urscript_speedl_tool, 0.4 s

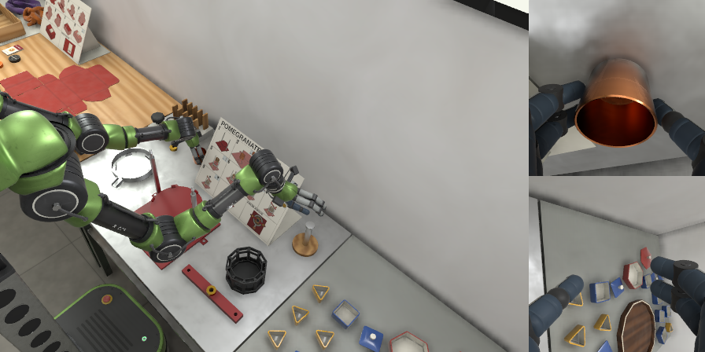R 209 982 732, 82 55 -16, 43 -78 -45, 60, tips 0 -39 146, 12 38 147, -12 38 147. L -193 1259 1208, 26 97 4, -27 3 96, 54, tips 0 36 146, 12 -36 147, -12 -33 147. Base. Camera 1291, 5 75 66, 100 -6 0

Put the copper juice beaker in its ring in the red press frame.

speedl(in_tool([0.000, 0.000, 0.000, 0.00, 0.00, 0.00]), a=5) # right
rq_move(133) # right
set_thumb([0.000, 0.000, 0.000]) # right
set_index([0.000, 0.000, 0.000]) # right
set_middle([0.000, 0.000, 0.000]) # right
speedl(in_tool([-0.017, -0.010, -0.084, 0.01, 0.00, 0.02]), a=5) # left
rq_move(184) # left
set_thumb([0.000, -0.061, -0.018]) # left
set_index([0.000, 0.045, -0.010]) # left
set_middle([0.000, 0.035, -0.010]) # left
set_base([0.000, 0.000, 0.000])
